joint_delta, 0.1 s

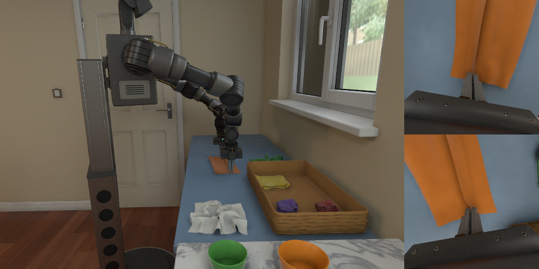R joints 72 5 -122 68 -47 -5 84, 519 -79 817, 3 9 -100, 95 -31 0, 2. L joints 70 9 -119 47 -51 10 28, 582 169 818, -3 -10 -99, -95 31 0, 2. Torso joints 895. Base. Camera -49 -1200 1299, 33 92 -22, 94 -35 -2

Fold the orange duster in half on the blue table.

R500499500498500502499498 L499496497494499501499498 B500500500
